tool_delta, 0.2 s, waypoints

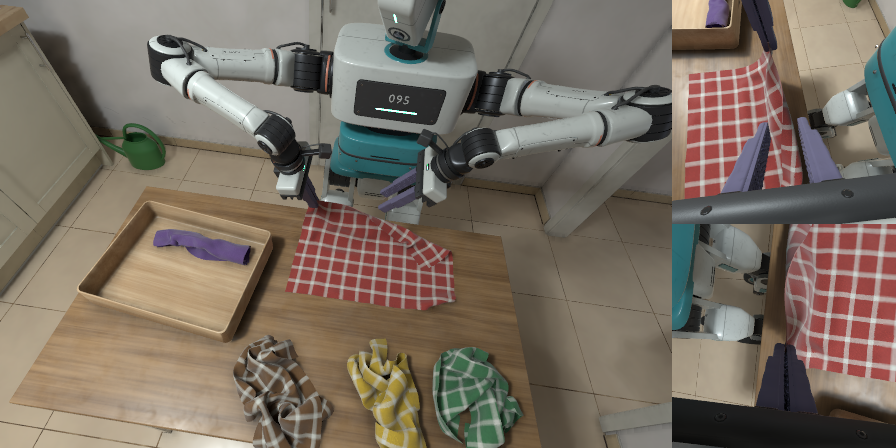R -19 683 574, 28 95 15, -16 21 -96, 2. L 161 634 548, -55 82 17, 17 -9 98, 36. Base. Camera 800, 5 80 59, 100 -6 0

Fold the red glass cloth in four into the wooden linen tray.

R500500500500500500499 L522496522501509500500 B500500500
